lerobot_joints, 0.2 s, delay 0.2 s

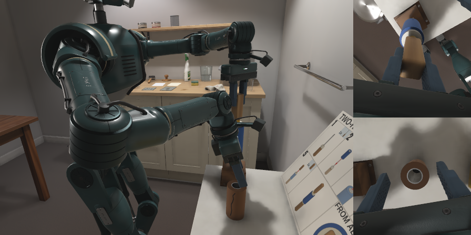R joints 58 57 -73 113 -126 76 59, 470 -246 942, 33 -1 -94, -4 -100 -1, 72. L joints 93 -1 -84 68 -90 96 -163, 483 -71 1097, 0 0 -100, -80 -60 0, 27. Torso joints 478. Base. Camera 365 -767 1291, -11 94 -34, 99 10 -4
{"right_j1.pos": 58.4, "right_j2.pos": 56.6, "right_j3.pos": -73.5, "right_j4.pos": 113.2, "right_j5.pos": -126.2, "right_j6.pos": 76.5, "right_j7.pos": 59.5, "right_grip.pos": 65, "left_j1.pos": 92.9, "left_j2.pos": -1.3, "left_j3.pos": -84.1, "left_j4.pos": 68.2, "left_j5.pos": -89.6, "left_j6.pos": 96.3, "left_j7.pos": -163.4, "left_grip.pos": 25, "t1.pos": 478.0, "forward.pos": 0.0, "left.pos": 0.0, "turn_left.pos": 0.0}

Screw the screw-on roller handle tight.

{"right_j1.pos": 58.3, "right_j2.pos": 56.6, "right_j3.pos": -73.5, "right_j4.pos": 113.2, "right_j5.pos": -126.2, "right_j6.pos": 76.4, "right_j7.pos": 59.5, "right_grip.pos": 65, "left_j1.pos": 93.0, "left_j2.pos": -1.7, "left_j3.pos": -83.9, "left_j4.pos": 67.1, "left_j5.pos": -89.1, "left_j6.pos": 96.9, "left_j7.pos": -162.8, "left_grip.pos": 40, "t1.pos": 478.2, "forward.pos": -0.1, "left.pos": 0.2, "turn_left.pos": 0.0}
